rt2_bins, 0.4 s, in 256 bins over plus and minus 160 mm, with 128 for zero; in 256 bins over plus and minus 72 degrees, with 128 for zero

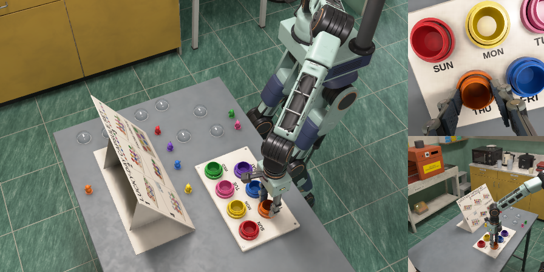R 446 451 850, -1 0 -100, 0 -100 0, 46. Base. Camera 955 1077 2160, -26 -57 -78, -90 43 0

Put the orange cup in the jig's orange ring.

0 128 128 127 128 128 127 145 128 128 128
